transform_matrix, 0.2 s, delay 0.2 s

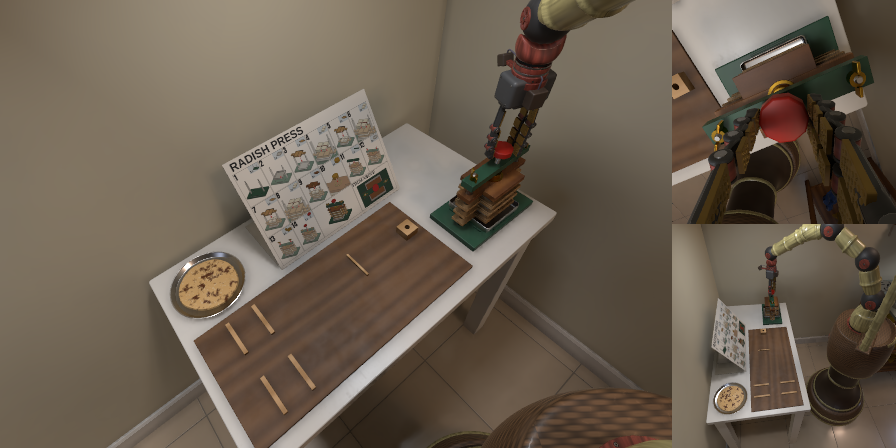R 699 0 231, 1 0 -100, 27 -96 0, 48. Camera 47 335 801, 62 6 -78, -1 -100 -8
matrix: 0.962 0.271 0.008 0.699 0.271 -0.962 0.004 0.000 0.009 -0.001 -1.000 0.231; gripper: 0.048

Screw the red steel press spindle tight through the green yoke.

matrix: 0.982 0.190 0.007 0.700 0.190 -0.982 0.007 -0.001 0.008 -0.006 -1.000 0.231; gripper: 0.063
